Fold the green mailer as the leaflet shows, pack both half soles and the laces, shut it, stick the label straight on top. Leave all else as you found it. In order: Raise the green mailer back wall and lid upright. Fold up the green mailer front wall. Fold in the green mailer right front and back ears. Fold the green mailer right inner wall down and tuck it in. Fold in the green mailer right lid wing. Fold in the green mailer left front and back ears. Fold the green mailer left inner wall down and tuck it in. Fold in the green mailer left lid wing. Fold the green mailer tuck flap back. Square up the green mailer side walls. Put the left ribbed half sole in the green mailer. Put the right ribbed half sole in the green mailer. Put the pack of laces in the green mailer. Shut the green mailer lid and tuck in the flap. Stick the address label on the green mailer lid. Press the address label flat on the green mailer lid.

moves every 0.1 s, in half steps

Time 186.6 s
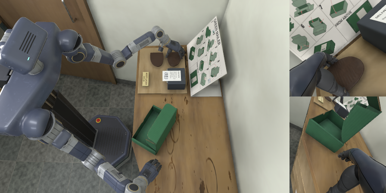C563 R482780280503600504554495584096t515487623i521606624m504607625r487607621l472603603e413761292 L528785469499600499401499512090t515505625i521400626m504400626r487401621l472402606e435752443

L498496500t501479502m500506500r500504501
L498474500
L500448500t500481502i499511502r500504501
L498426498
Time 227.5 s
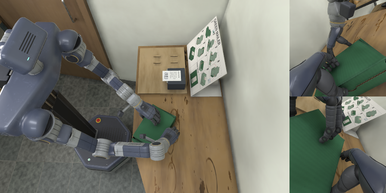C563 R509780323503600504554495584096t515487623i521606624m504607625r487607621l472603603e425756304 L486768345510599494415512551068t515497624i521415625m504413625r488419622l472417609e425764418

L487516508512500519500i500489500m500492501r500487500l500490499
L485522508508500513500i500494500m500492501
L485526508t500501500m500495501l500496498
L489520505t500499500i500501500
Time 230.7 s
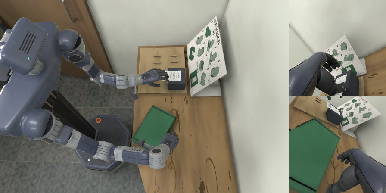C563 R507772313502600504552496585085t515499626i521598627m504599625r487597621l473596607e427753300 L505749398560578518425562479047t515483624i521422625m504419625r488420622l473418609e402771422

R490470485t500506499i500494499m500488500r500490500l500495502 L505508560502482486500t500500499i500501500m500501500r500503500l500503500
R492470487t500504499i500496498m500488500r500489500l500494501 L500510554504484485500t500496500i500503500m500503500
R493472489t500509499i500492499m500488500l499497500 L498510551504484485500t500502501m500503500r500504500l500503500
R493472491i500489500m500495500r500495500l499498500 L495510545504486485500i500502500m500505500
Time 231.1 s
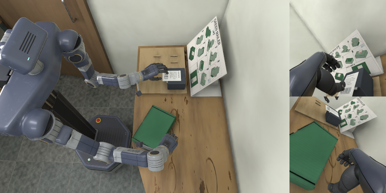C563 R506766310502600504552496585064t515508625i521589625m504585625r488585621l473585610e429752298 L506751410565571528435571472041t515479624i521425625m504422625r488424622l473422609e393771420

R495476493i500488500m500495500r500495500l499497499 L492510537506488485500t500498500i500502500m500501500r500503500l500503500
R495480495498498500500t500503500i500495500m500495500r500495500l499496498 L489512529506488485500t501490498i500506499m500502499
R496484496t500504500i500495500m500495500r500495500l500495498 L486516520506490485500t500499500i500501500m500502500r500503500l500503500
R498486502i500495500m500495500r500495500l500499499 L481526508508494485500t500496499i500503500m500503500
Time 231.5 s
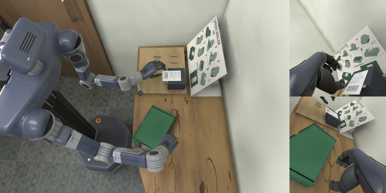C563 R505761309502600503551496586049t515514624i521579625m504578625r488579621l473579609e430750297 L504754417570561537446579470032t516474624i521429625m504425625r487427622l473425609e385771418

R501490508t500508500m500495500r500495500l500495500 L476536499510496483500t499501501r500504500l500503500
R504492516t500504500i500495500m500495500r500495500l500495500 L473548489512498480500i500503500m500505500l500503500
R506492519498500502500t500507500i501495500m500495500r500495500l500495500 L472556483512502480500
R506494517t500503500i501494500m500495500r500495500l500495500 L474550483508502483500t500499500i500501500m500499500
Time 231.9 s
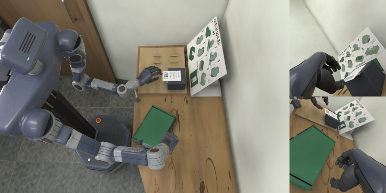C563 R506760311502600502551497586037t515521624i521572626m504572625r488573621l473574609e432749298 L499764416577548543458588477030t515475625i521431625m504430625r488431622l473428609e374769415

R506496513t500503500i500495500m500495500r500495500 L478538484506502485500t501492498i500504499m500500499
Rt500503500 L487520491t500499500i500501500m500502500
Rt500501500m500499500 Lt500497499i500501500m500502500
Rt500508499i500495499m500498499 Lt500495499i500502500m500502500
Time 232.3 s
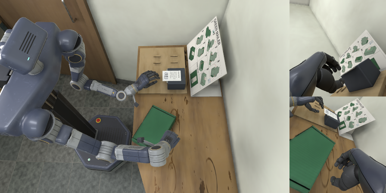C563 R507759313501600502551498586028t515524624i521567626m504568625r488568621l472570609e433748299 L497769413580541543464591480025t515472624i521433625m504431625r488431622l473429609e372769415

Rt500501500i500499500m500499500 Lt500503500i500499500m500501500
Rt500506499i500497499m500498499
Rt500498500i500503500m500501500
L507500505t500502501
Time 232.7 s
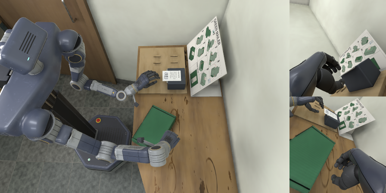C563 R507759313501600502551498586022t515529624i521565625m504566625r488568621l472570609e433748299 L497769413580542543464591480027t515474624i521432625m504432625r488431622l473429609e372769415

L522500514
Rt500499501 L535502520t500499500r500503500l500503500
L539502522t501490498i500505499m500503500
L537502522t500497499i500500501m500499500
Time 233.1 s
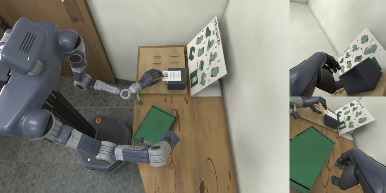C563 R507759313501600502551498586026t515526624i521567625m504567625r488568621l472570609e433748299 L504770417580542543464591480024t515472624i521433625m504432625r488433622l473431609e378770416

L532500518t500490498i500504500m500502500
L522500514t499503501i500500501
Lt500497500i500503499
L500498502t500505501i500499500
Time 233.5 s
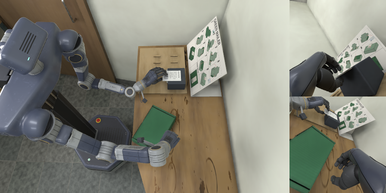C563 R507759313501600502551498586026t515526625i521568625m504567625r488568621l472570609e433748299 L509770420580542543464591479018t515468624i521435625m504434625r488434622l473432609e383771417

L498498500t500499501i500504500m500503501r500505500l500504500
Lm500504501l500505500
Lt500500501i500501500m500502500
Lt500494499i500503499m500502499
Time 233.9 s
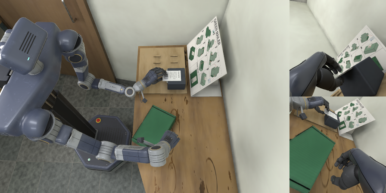C563 R507759313501600502551498586026t515526625i521568625m504567625r488568621l472570609e433748299 L509770420580542543464591480015t515468625i521439625m504437626r488438622l472436609e383771417

Lt500496500i500504500m500505500r500503500l500504500
Lt500494498i500503499m500502499
Lt500499500i500501500m500502500
Lt500495498i500502499m500501499
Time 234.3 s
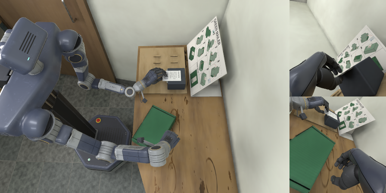C563 R507759313501600502551498586026t515526625i521567625m504567625r488568621l472570609e433748299 L509770420580542543464591480006t515463623i521442625m504440625r488441622l472440609e383771417

Lt501488496i500506498m500504499
Lt500501500i500499500m499500500
Lt500497499i500501500m500501500r500504500l500503500
Lt501493497i500504499m500502499
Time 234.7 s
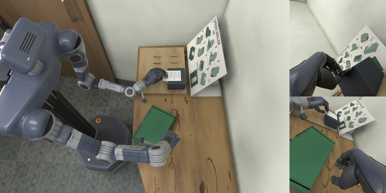C563 R507759313501600502551498586026t515526625i521568625m504567625r488568621l472570609e433748299 L509770420580542543464591480002t515460622i521443624m504442625r488442622l472441609e383771417

Lt501488496i500506498
Lt502481492i499509496m500505498r501505498
Lt502481491i499509496r501506498
Lt503481491i499511496m500506498l500501500
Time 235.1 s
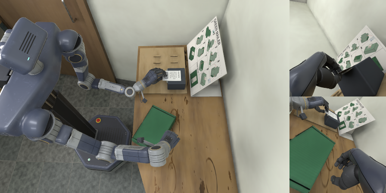C563 R507759313501600502551498586026t515526625i521568625m504567625r488568621l472570609e433748299 L509770420580541543464591480000t515456622i521445624m504443624r488444622l472443609e383771417

L498498500r500505498
L500480500l500501500
L504460500t503480491i499512496m501506498l500502500
L510444501i500510496r501505498
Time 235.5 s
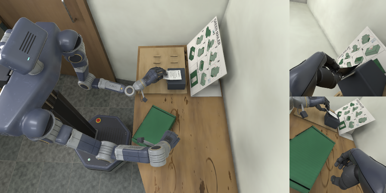C563 R507759313501600502551498586026t515526625i521568625m504567625r488568621l472570609e433748299 L510765420580542543464591480000t516455622i520445624m504445624r487447621l472444609e384771417

L512440501i500513495
L516436500i499514494m500506497l500501500
L520434500m500507497
L526428499
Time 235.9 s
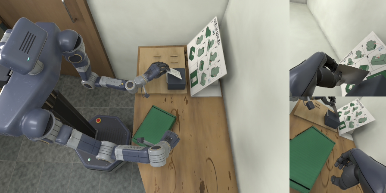C563 R507759313501600502551498586026t515526625i521568625m504567625r488568621l472570609e433748299 L514752420580542543464591479000t516454621i520444625m504445624r488449620l472446609e390771419

L530424498
L526436499
L518456500e542494515
L506476501
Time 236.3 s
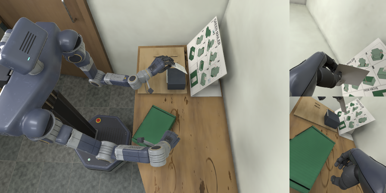C563 R507759313501600502551498586026t515526625i521568625m504567625r488568621l472570609e433748299 L520738419580542543463591480000t515454621i519444625m504445624r488449620l472446609e402771422

Lt502482492i501515494
hold
L498500500
L498500498
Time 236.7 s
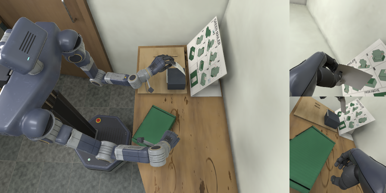C563 R507759313501600502551498586026t515526625i521568625m504567625r488568621l472570609e433748299 L520737420580542543464591479000t516454622i522445625m504444625r488449620l472446609e402771422

L490494485499504508500
L478490468494506519500
L468488453491510525500
L465488442491512529500
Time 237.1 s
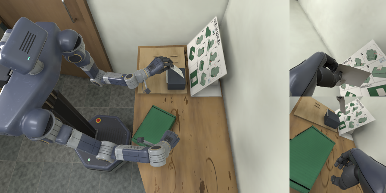C563 R507759313501600502551498586026t515526625i521568625m504567625r488568621l472570609e433748299 L516736413576553538452585478000t516454622i522445625m504444625r488449620l472446609e403770422

L462488436492514531500
L462490430492518531500
L459492424493520529500
L454494421495520527500
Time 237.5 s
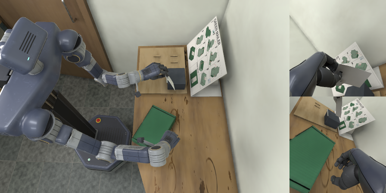C563 R507759313501600502551498586026t515526625i521568625m504567625r488568621l472570609e433748299 L507735397566571525431570481000t516454622i522445625m504444625r488449620l472446609e412769420

L454494417497520525500
L454494415498522518500
L453498413501522512500
L455502413506524503500e520492486
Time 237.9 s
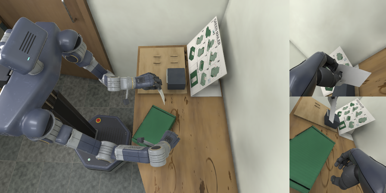C563 R507759313501600502551498586026t515526625i521568625m504567625r488568621l472570609e433748299 L497735377558580514420559493000t516454622i522445625m504444625r488449620l472446609e420766416

L462510416507526495500
L467516421509528487500
L469520429508528481500
L474522437508528479500
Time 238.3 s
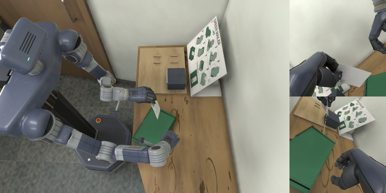C563 R507759313501600502551498586026t515526625i521568625m504567625r488568621l472570609e433748299 L490738359567574507426566514000t516454622i522445625m504444625r488449620l472446609e416768416

L479526444507526477500i497515493m501508496
L484528450507522473500
L485530457504516469500
L488534463502512468500
